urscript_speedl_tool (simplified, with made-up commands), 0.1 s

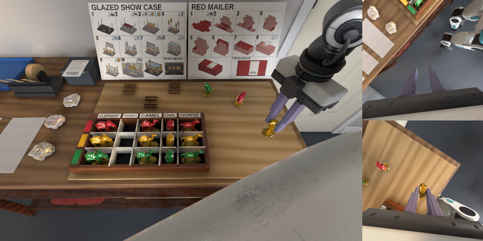R 258 375 278, 0 100 0, 39 0 -92, 23. L -455 277 -2, 0 100 0, 80 0 -60, 32. Base. Head -25 53. Camera 519, 0 79 61, 100 0 0

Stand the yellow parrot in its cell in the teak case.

right: speedl(in_tool([-0.175, -0.110, -0.002, -0.03, 0.04, -1.40]), a=5)
right: rq_move(255)
left: speedl(in_tool([0.000, 0.000, 0.000, 0.00, 0.00, 0.00]), a=5)
left: rq_move(190)
set_base([0.000, 0.000, 0.00])
set_head([0.00, 0.00])
